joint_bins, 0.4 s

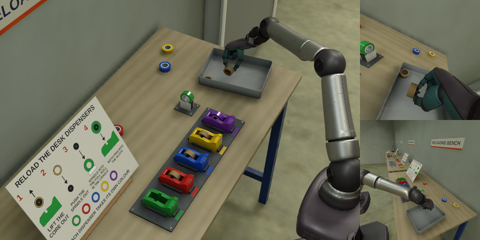R joints 51 51 20 54 20 55 -43, 631 -348 68, 2 24 -97, 100 -5 1, 10, tips 15 30 124, 16 64 126, 6 45 65, -10 42 57, -22 41 52. Torso joints 565. Base. Camera -3 1179 1440, 35 -61 -72, -87 -50 0

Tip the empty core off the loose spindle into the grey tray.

109 105 111 172 105 67 123 0 128 128 128 128 128 128 128 128 128 128 128 128 128 128 128 128 128 128 128
